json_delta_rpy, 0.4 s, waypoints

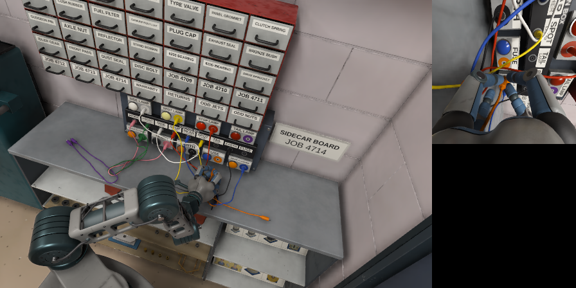R 626 -118 771, 98 -10 -19, 6 -73 68, 6, tips 0 -14 156, 20 0 158, 0 12 155, -43 0 164. Base. Camera -83 -232 1644, 70 12 -70, 30 -94 14

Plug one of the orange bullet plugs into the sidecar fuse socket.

{"arm": {"position": {"x": 44.7, "y": 2.0, "z": -12.9}, "rotation": {"roll": -2.1, "pitch": 0.2, "yaw": 2.3}, "grip": 0.00, "thumb": {"thumb_x": 0.0, "thumb_y": 26.2, "thumb_z": -16.7}, "index": {"index_x": -0.1, "index_y": 0.0, "index_z": -0.1}, "middle": {"middle_x": 0.0, "middle_y": -38.3, "middle_z": -33.5}, "ring": {"ring_x": 0.3, "ring_y": 0.0, "ring_z": 0.0}}, "base": {"forward": 0.1, "left": 0.0, "turn_left": 0.0}}
